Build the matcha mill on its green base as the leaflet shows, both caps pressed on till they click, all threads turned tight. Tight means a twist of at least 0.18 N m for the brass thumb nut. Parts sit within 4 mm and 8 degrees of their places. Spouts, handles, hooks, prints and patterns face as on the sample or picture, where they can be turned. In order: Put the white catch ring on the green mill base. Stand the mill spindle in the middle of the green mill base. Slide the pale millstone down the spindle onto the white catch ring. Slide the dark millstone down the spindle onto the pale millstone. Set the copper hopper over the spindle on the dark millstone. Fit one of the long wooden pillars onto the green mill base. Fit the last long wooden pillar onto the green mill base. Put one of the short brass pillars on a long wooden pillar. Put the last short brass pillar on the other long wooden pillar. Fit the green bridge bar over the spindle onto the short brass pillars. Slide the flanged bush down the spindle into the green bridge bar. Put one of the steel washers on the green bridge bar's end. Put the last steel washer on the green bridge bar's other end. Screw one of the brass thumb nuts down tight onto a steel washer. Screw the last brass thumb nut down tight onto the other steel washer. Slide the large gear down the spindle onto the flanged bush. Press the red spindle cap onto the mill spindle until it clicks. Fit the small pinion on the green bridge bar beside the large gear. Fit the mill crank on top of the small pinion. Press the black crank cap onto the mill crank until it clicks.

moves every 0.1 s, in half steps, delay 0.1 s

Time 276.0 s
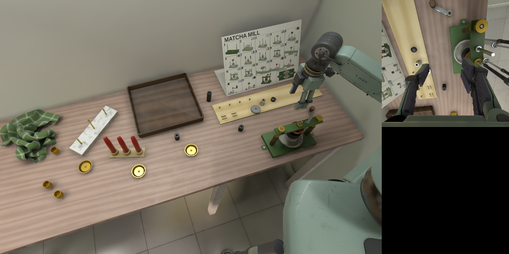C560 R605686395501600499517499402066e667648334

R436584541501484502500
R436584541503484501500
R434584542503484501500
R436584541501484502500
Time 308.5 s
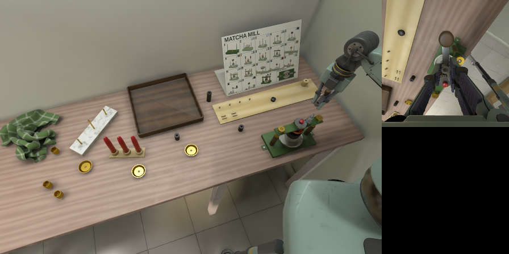C560 R621682387492599492568500427017e673645319

R464476481500536500500e500504504
R466482480500536500500e502506503
R466484480500536500500e499496498
R469488481500534500500e499496498
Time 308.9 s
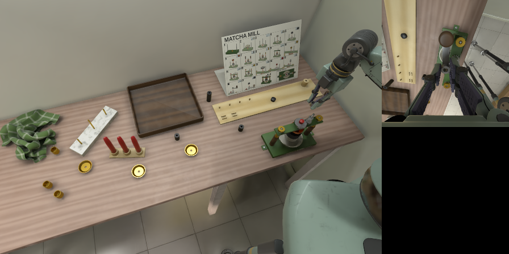C560 R615677384490599494549500413017e673644319

R470488485500530500500e500502504
R481494490499518503500e501508506
R494498497e502506503
hold
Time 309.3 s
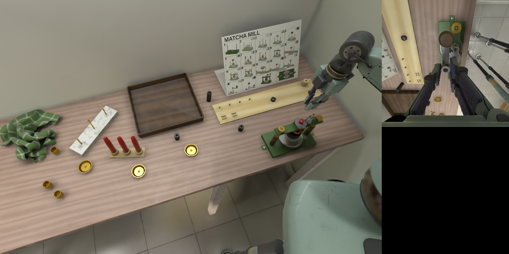C560 R609675381488599496530500405017e673644320

hold
R517508490
R533518481
R537524476500498500500
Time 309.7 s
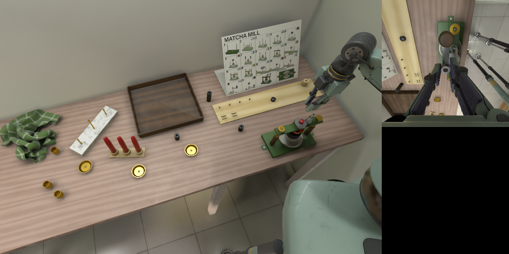C560 R610676380488599496530500405017e674645319

R530528480
R517526490
R507520496
R502510499
